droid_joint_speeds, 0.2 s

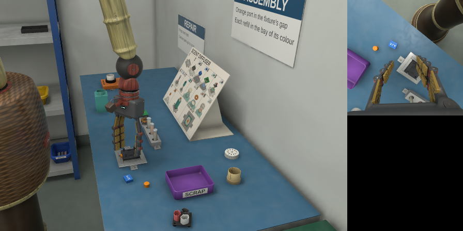R joints -1 27 36 105 -16 16 -33, 463 -9 82, -6 -8 -100, -76 65 0, 68. Torso joints 365. Base. Camera 505 -951 670, 10 89 -45, 99 -11 1

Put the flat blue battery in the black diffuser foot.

[0.02, -0.17, 0.32, -0.10, -1.56, 0.04, -0.39, 0.48, 0.000, 0.000, 0.000, 0.00]
